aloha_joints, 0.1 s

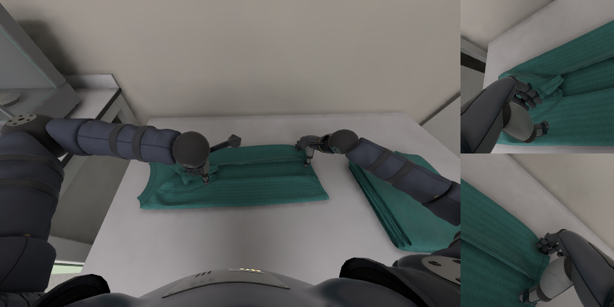R joints 32 67 -44 112 44 -60 44, 520 -338 18, -1 0 -100, 100 0 -1, 85, tips 15 -4 124, 21 97 126, 4 96 125, -12 98 122, -27 94 107. L joints 86 30 -93 130 62 -101 119, 390 71 99, -20 -7 -98, -92 -33 21, 33, tips 15 -23 124, 21 -70 125, 4 -71 125, -13 -71 122, -27 -73 109. Torso joints 563. Base. Head -3 52. Camera 125 -4 548, 62 -3 -78, -5 -100 0
[1.502, 0.519, -1.624, 2.277, 1.090, -1.765, 2.076, 0.34, 0.015, -0.023, 0.124, 0.021, -0.070, 0.125, 0.004, -0.071, 0.125, -0.013, -0.071, 0.122, -0.027, -0.073, 0.109, 0.561, 1.165, -0.774, 1.952, 0.770, -1.053, 0.761, 0.88, 0.015, -0.004, 0.124, 0.021, 0.097, 0.126, 0.004, 0.096, 0.125, -0.012, 0.098, 0.122, -0.027, 0.094, 0.107, 0.563, 0.000, 0.000, 0.000, -0.051, 0.900]

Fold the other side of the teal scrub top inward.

[1.502, 0.519, -1.624, 2.277, 1.090, -1.765, 2.075, 0.34, 0.015, -0.022, 0.124, 0.021, -0.070, 0.125, 0.004, -0.071, 0.125, -0.013, -0.070, 0.121, -0.028, -0.072, 0.109, 0.556, 1.172, -0.772, 1.961, 0.770, -1.053, 0.766, 0.88, 0.015, -0.004, 0.124, 0.021, 0.097, 0.125, 0.004, 0.095, 0.126, -0.012, 0.098, 0.122, -0.028, 0.097, 0.106, 0.563, 0.000, 0.000, 0.000, -0.052, 0.900]
